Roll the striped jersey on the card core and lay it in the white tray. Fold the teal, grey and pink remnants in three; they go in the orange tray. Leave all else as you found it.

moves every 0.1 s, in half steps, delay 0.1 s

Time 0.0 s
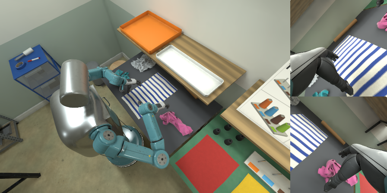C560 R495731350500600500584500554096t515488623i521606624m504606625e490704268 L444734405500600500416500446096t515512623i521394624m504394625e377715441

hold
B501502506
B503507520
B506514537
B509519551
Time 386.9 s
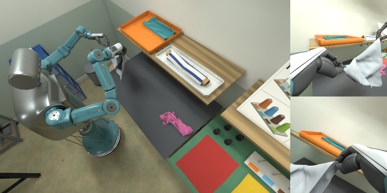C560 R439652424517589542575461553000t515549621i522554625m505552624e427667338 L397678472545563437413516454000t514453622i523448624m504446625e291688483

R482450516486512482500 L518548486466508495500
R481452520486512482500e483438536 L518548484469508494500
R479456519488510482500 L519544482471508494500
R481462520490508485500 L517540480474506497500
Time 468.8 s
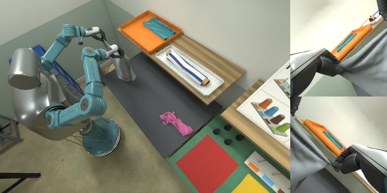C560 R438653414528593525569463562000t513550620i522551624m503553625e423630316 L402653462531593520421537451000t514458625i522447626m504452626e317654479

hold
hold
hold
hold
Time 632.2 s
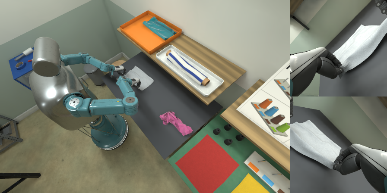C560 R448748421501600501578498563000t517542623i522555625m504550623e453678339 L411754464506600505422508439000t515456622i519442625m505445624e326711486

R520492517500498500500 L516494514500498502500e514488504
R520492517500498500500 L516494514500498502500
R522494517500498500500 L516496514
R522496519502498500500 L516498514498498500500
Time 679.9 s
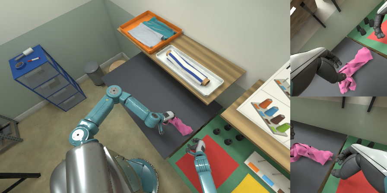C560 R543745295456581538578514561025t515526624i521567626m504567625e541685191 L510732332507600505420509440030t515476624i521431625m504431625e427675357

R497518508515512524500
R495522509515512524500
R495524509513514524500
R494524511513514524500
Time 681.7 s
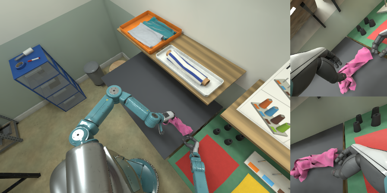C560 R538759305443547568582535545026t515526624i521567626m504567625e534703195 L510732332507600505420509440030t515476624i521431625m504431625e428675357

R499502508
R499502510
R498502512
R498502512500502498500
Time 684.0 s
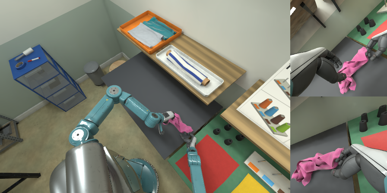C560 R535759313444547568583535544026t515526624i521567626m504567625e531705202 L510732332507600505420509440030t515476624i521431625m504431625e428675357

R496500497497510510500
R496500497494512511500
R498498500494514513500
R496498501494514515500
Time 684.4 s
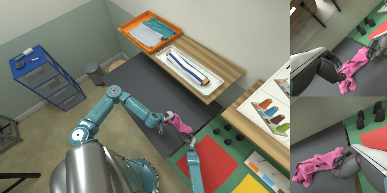C560 R535759313446545571583543536026t515526624i521567626m504567625e530708201 L510732332507600505420509440030t515476624i521431625m504431625e427675357

R496498501494514513500
R496498501494516513500
R496500501496516514500
R496500501498516512500
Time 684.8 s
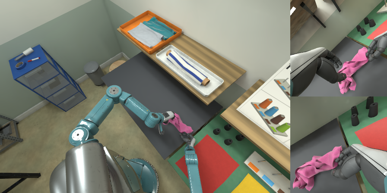C560 R534758314450543575581553525026t515526624i521567626m504567625e528710201 L510732332507600505420509440030t515476624i521431625m504431625e427675357

R496500501496516512500
R496498503496516512500
R495498505498514512500
R495498507
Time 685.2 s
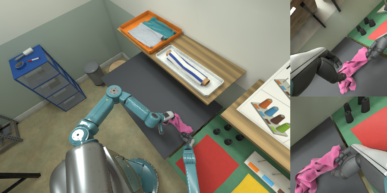C560 R533758314455540580579560514026t515526624i521567626m504567625e526713201 L510732332507600505420509440030t515476624i521431625m504431625e427675357

R495498509
R497498510
R496496512
R494496511
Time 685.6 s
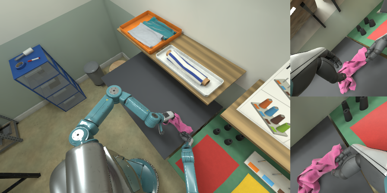C560 R532758316456539581578562513026t515526624i521567626m504567625e525713203 L510732332507600505420509440030t515476624i521431625m504431625e428675357

R495496509
R497494506
R497494506
R497494506
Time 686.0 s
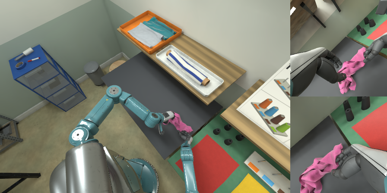C560 R531756318456539581578561513026t515526624i521567626m504567625e525713204 L510732332507600505420509440030t515476624i521431625m504431625e428675357

R497496504
hold
hold
hold
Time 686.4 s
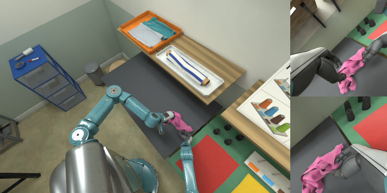C560 R531756318456539581578561513026t515526624i521567626m504567625e525713205 L510732332507600505420509440030t515476624i521431625m504431625e428675357

hold
hold
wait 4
R501496494498500498500
R500492486499498496500
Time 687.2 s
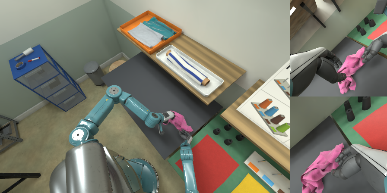C560 R531756318456540580578561512026t515526624i521567626m504567625e525713204 L510732332507600505420509440030t515476624i521431625m504431625e427675357

R499488478499496494500
R502486470497494492500t500498500i500502500m500502500
R506484471495490489500
R510484473492486485500i500502500
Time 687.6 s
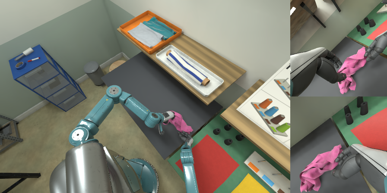C560 R531753312455544578581556515028t515525624i521568626m504569625e527712199 L510732332507600505420509441030t515476624i521431625m504431625e427675357

R513484476489482480500
R515482480487478478500e529460492
R515482480487478478500
R515484482485478478500
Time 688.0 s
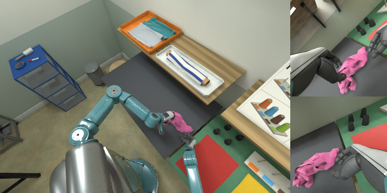C560 R534750307453558567587545523029t515525624i521569626m504569625e532704197 L510732332507600505420509440030t515476624i521431625m504431625e427675357

R513486482485476478500
R512484483485476478500
R512484483485476478500
R510484485487478478500
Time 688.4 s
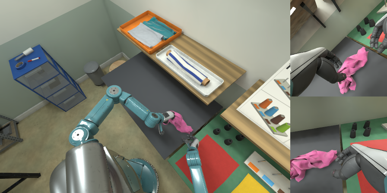C560 R537747303453572552588533534029t515525624i521569626m504569625e536698197 L510732332507600505420509440030t515476624i521431625m504431625e427675357

R510486485487478478500
R510486485485478476500
R510488487485478476500
R510486487487478476500
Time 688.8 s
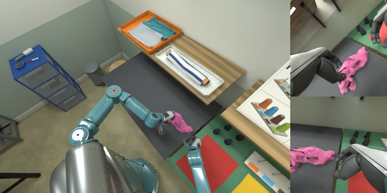C560 R540745300460584537587521545029t515525624i521569626m504569625e538693197 L510732332507600505420509440030t515476624i521431625m504431625e428675357

R510486487487480476500
R510488489487480474500e510474503
R509488491490480472500e507474505
R511488491490480472500
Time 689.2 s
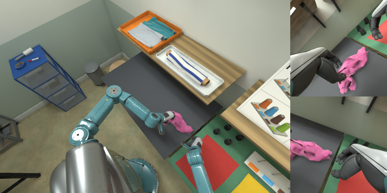C560 R542742297473593524582509557029t515525624i521569626m504569625e540688198 L510732332507600505420509440030t515476624i521431625m504431625e427675357

R511488491487480474500
R511490491487480474500
R511490495489482476500
R509492495491484479500
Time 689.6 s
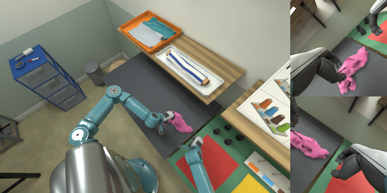C560 R545740295488598514574500567029t515525624i521569626m504569625e541684199 L510732332507600505420509440030t515476624i521431625m504431625e427675357

R506492497494488483500
R504496497496492487500
R502500498497496494500
R500500500498498498500
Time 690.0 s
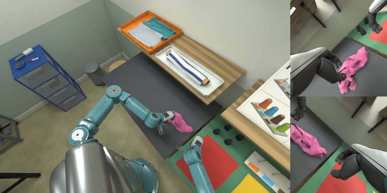C560 R547739294497599510569495572029t515525624i521569626m504569625e541683199 L510732332507600505420509441030t515476624i521431625m504431625e427675357

hold
hold
R501494492 L504500501500496500500t500501500i500499500m500499500
R504490484500502498500 L508500501500492500500
R507484477501504496500 L512500498500488498500
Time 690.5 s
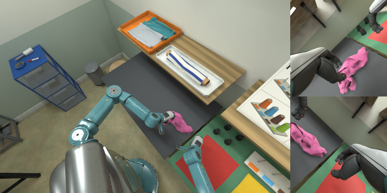C560 R547738293498600509569495572029t515525624i521569626m504569625e542683197 L511732332507600505421509439030t515476624i521430625m504430625e429675356

R506478471501504494500 L517500496502486498500
R507472465499504494500 L519502494502482498500
R509470461499506494500 L523502493502480498500
R511470461499506494500 L525502491503478496500
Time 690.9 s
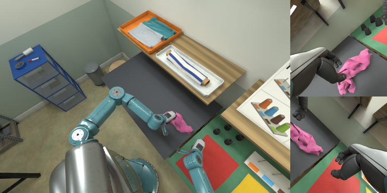C560 R549733286502600509571492570029t515525624i521569626m504569625e542680191 L514732331507599507429510430031t515476624i521430625m504430625e435677352

R511468463499506492500e504476468 L526502489503478496500
R511468465499506492500 L526504487502478498500e542502469
R511466465501506492500 L528506488502480498500
R513466465501506494500 L530506486504480497500
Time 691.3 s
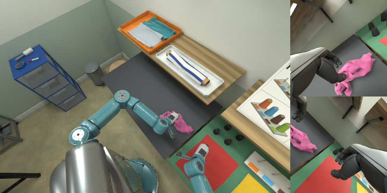C560 R551727279508599509573487567029t515525624i521569626m504569625e543676184 L520733329507599510441512420031t515476624i521430625m504430625e444678346

R515466466501506496500 L531510482506480497500
R514464468501506496500 L533514476506480497500
R514464468503504496500 L536518471506482497500
R514464468503506496500 L538524469506482497500
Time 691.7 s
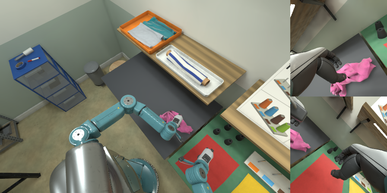C560 R554719272513599510575484564029t515525624i521569626m504569625e542673177 L527735325508599515454517413031t515476624i521430625m504430625e453681336

R514462468503506496500 L538528469506482497500
R514460472503506496500 L536530473507482495500
R511460475503506496500 L531532478506482497500e528530427
R511458477503504496500 L528536488506482499500
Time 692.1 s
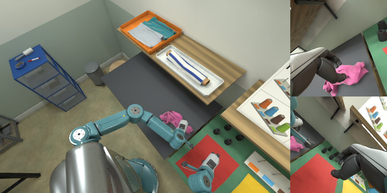C560 R558711265516598512578480560029t515525624i521569626m504569625e541669171 L535741320507598520466522408031t515476624i521430625m504430625e461686321

R511456481505502495500 L523538493504484499500
R510460485 L519538496502486498500
R508462489503500496500 L514536500500488498500
R505468491503500496500 L512530502500492498500
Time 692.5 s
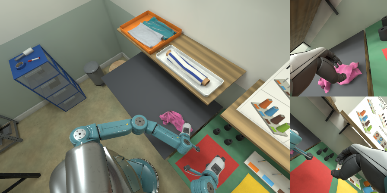C560 R560702261519597514578476558029t515525624i521569626m504569625e540666167 L540749318505597523478524406031t515476624i521430625m504430625e465690307

R505476495503500496500 L508524501500494498500
L504512501
L502504500500500500500
R500500500
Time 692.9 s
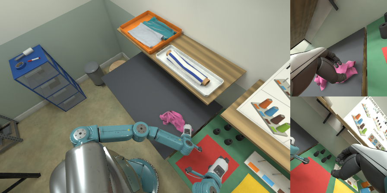C560 R561698261521597516577474558029t515525624i521569626m504569625e539666166 L541753319505597524481524405031t515476624i521430625m504430625e466691302

L500500500
hold
Lt500503500i500497500m500497500
L500502502498500500500
L502506502494500501500
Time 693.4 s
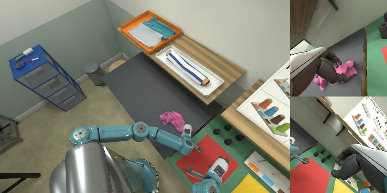C560 R561698260521597516577474558029t515525624i521569626m504569625e539666166 L541753319505597523481524405035t515478624i521428625m504428625e466691302

L502508502492500501500
L502508500494500501500
L500510502496500501500
L500510502
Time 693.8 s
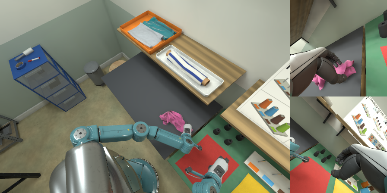C560 R561698260521597516577474558029t515525624i521569626m504569625e539666166 L541755319504598518481519404037t514479624i521427625m504427625e466692302

L500510502498500500500
L500508500498500500500
L500506500
hold
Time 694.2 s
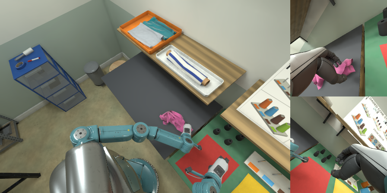C560 R561698260521597516577474558029t515525624i521569626m504569625e539666166 L541757319504598517481518403037t514479624i521427625m504427625e466692301

hold
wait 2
L504504501
L506506501502500500500t501498500i500502500m500502500
L504504501t501494499i500503499
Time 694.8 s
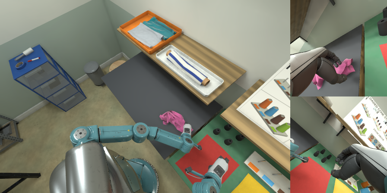C560 R561698261521597516577474558029t515525624i521569626m504569625e539666166 L542757319504598517481518403037t514479624i521427625m504427625e466692298

L501500504502500500500t501497500i500502500m500502500
L501500506t500497500i500502500
L501500504502500498500t501489498i500507499m500504499
L501500504504500499500t500497500i500503500m500505500
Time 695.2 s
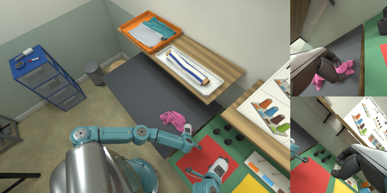C560 R561698261521597516577474558029t515525624i521569626m504569625e539666166 L542758320504598519481519404030t515475624i521430625m504429625e466692297

L501500506504500499500t500498500i500503500m500505500
L501500504506500499500t499501501i500502501m500504500
L499500504506500499500m500503500
L500500502t500493498i500504499m500503499
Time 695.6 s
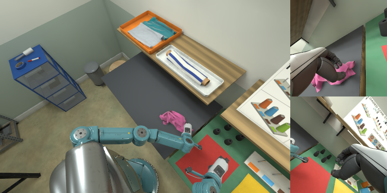C560 R561698261521597516577474558029t515525624i521569626m504569625e539666166 L542757321504597522481523405021t515471624i521435625m504435625e466692295

Lt502481494i499512496m500507498
Lt503472489i499518493m501510496
Lt502480492i499513495m501508497
Lt501490496i500507498m500504499
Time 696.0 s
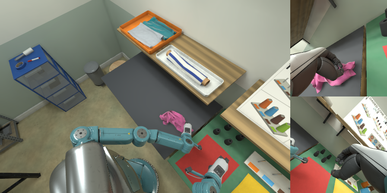C560 R561698260521597516577474558029t515525624i521569626m504569625e539666166 L542757322505597523481524405000t516457620i520443623m504443622e466693295

Lt500495498i500504499m500499501
Lt500499500i500502500m500498502
Lt499501502i500501501
Lt499504502i500500501m500498501
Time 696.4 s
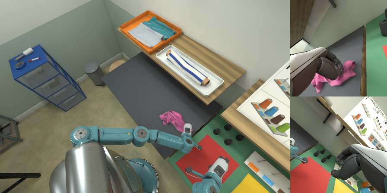C560 R561698260521597516577474558029t515525624i521569626m504569625e539666166 L542757322505597523481524405001t516458622i520443624m505443624e466693295

Lm500499501
Lt500503501m500500501
Lt500503501i500499501
Lt500503501
Li501499500
hold
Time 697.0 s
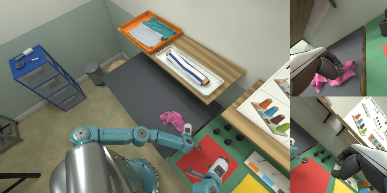C560 R561698260521597516577474558029t515525624i521569626m504569625e539666166 L542757322505597523481524405006t515463623i521442625m505442625e466693295

Li500499500
hold
Lt500496500i500502500m500501500
Lt501485495i500510497m500505498
Lt503474489i499517493m500509496
Lt504471485i499519491m500511495
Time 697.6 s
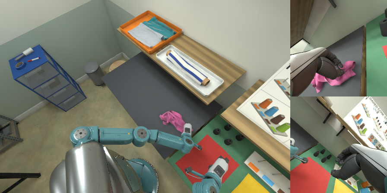C560 R561698260521597516577474558029t515525624i521569626m504569625e539666166 L542757322505597523481524405000t515458623i521444624m505445624e466693295

Lt504472485
Lt505472485i500520491
Lt506471485
Li502521490m501509496
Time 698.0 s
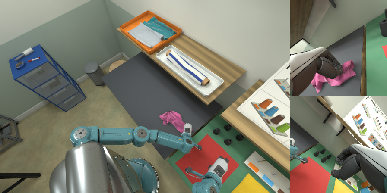C560 R561698260521597516577474558029t515525624i521569626m504569625e539666166 L542757322505597523481524405000t514457622i521445624m504447623e466693295

Li497516492
hold
Lm500510496
hold
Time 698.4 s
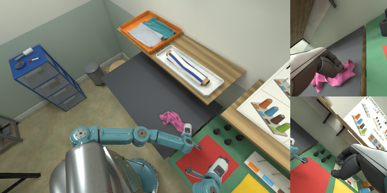C560 R561698260521597516577474558029t515525624i521569626m504569625e539666166 L542757321505597523481524405000t514451620i521448624m504447624e466692295

Li499519490m501510495
Lt507478488
Li499518491
hold
